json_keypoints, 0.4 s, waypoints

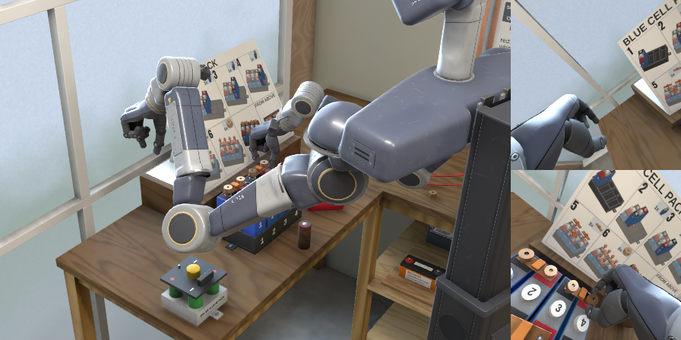R 582 -11 146, 0 0 -100, 96 29 0, 13, tips 15 27 124, 17 64 126, 7 45 69, -10 42 61, -21 41 56. L 547 334 324, 0 0 -100, -97 -26 0, 14, tips 15 -26 125, 15 -67 125, 6 -44 74, -10 -40 66, -22 -39 59. Base. Camera -666 954 1085, 68 -51 -52, -60 -80 1
{"right": {"points": [582.4, -10.6, 265.5, 566.6, -15.8, 145.6, 598.0, -6.3, 145.5], "thumb": [15.4, 26.7, 124.3], "index": [16.9, 64.2, 125.8], "middle": [6.8, 44.7, 69.3], "ring": [-10.0, 42.0, 61.4], "little": [-21.3, 40.6, 56.0]}, "left": {"points": [546.0, 333.9, 443.7, 530.2, 329.7, 323.6, 562.8, 338.4, 323.8], "thumb": [15.4, -26.5, 124.6], "index": [15.3, -66.9, 125.2], "middle": [6.5, -43.6, 74.1], "ring": [-9.7, -40.0, 65.8], "little": [-21.5, -38.8, 59.4]}, "base": [0.0, 0.0, 0.000]}

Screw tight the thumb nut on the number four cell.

{"right": {"points": [582.4, -11.0, 265.2, 572.7, -14.4, 145.2, 591.9, -8.6, 145.2], "thumb": [5.6, 38.4, 123.8], "index": [26.6, 53.1, 124.3], "middle": [6.8, 44.7, 68.5], "ring": [-10.1, 41.9, 61.4], "little": [-20.9, 40.6, 56.2]}, "left": {"points": [546.2, 333.7, 443.7, 530.4, 329.5, 323.6, 563.0, 338.3, 323.7], "thumb": [15.5, -26.3, 124.7], "index": [15.1, -66.8, 125.1], "middle": [6.4, -43.6, 73.8], "ring": [-9.7, -40.2, 65.7], "little": [-21.1, -38.8, 58.7]}, "base": [0.1, -0.2, 0.000]}
